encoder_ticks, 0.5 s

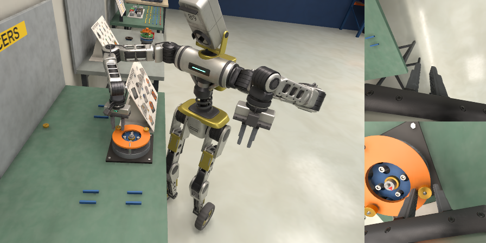R joints 82 50 -94 106 -98 82 26, 425 -211 96, 0 0 -100, 51 -86 0, 34. L joints 123 67 -98 94 -80 106 -139, 431 384 353, 12 3 -99, -24 97 0, 20. Torso joints 476. Base. Camera 1076 531 824, -71 -42 -56, -58 81 12
2981,2617,977,3257,934,2980,2345,34,3450,2810,929,3115,1138,3256,463,20,476,0,0,2048

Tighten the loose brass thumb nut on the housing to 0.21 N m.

3003,2618,951,3259,945,2965,1672,34,3451,2809,930,3113,1139,3258,463,20,475,0,0,2048
